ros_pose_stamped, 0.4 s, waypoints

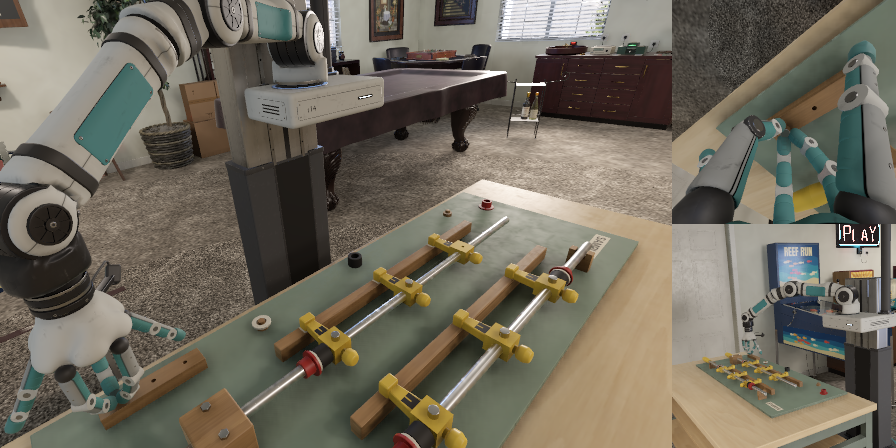R 420 -618 54, 0 0 -100, 100 0 0, 9, tips 0 -11 147, 101 -32 139, 8 11 147, -7 10 147, -99 -32 141. Base. Camera 865 -600 452, -67 58 -47, 67 74 -6
pose: {position: {x: 0.4198, y: -0.6181, z: 0.0537}, orientation: {x: -0.707, y: -0.707, z: -0.001, w: 0.002}}
gripper: {position: 0.0086}
thumb: {thumb_x: 0.0000, thumb_y: -0.0108, thumb_z: 0.1468}
index: {index_x: 0.1008, index_y: -0.0324, index_z: 0.1395}
middle: {middle_x: 0.0078, middle_y: 0.0112, middle_z: 0.1469}
ring: {ring_x: -0.0073, ring_y: 0.0101, ring_z: 0.1465}
little: {little_x: -0.0993, little_y: -0.0319, little_z: 0.1405}
base: {forward: 0.0000, left: 0.0000, turn_left: 0.000}

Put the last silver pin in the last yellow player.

pose: {position: {x: 0.4209, y: -0.6147, z: 0.0739}, orientation: {x: -0.707, y: -0.707, z: -0.001, w: 0.002}}
gripper: {position: 0.0000}
thumb: {thumb_x: 0.0000, thumb_y: -0.0028, thumb_z: 0.1425}
index: {index_x: 0.1006, index_y: -0.0322, index_z: 0.1398}
middle: {middle_x: 0.0028, middle_y: 0.0041, middle_z: 0.1423}
ring: {ring_x: -0.0024, ring_y: 0.0048, ring_z: 0.1428}
little: {little_x: -0.0991, little_y: -0.0319, little_z: 0.1396}
base: {forward: 0.0000, left: 0.0001, turn_left: 0.000}
